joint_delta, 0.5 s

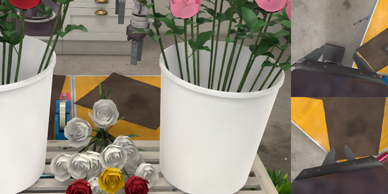R joints 18 42 96 0 42 12, 446 -313 825, -2 0 -100, -50 -87 1, 36. L joints -33 33 91 0 55 33, 405 -38 905, 0 0 -100, 0 -100 0, 110. Torso joints 597. Camera 171 -1939 1581, 17 86 -49, 99 -15 8

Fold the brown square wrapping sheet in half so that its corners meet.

R471671358502466605500 L500499500500501500500
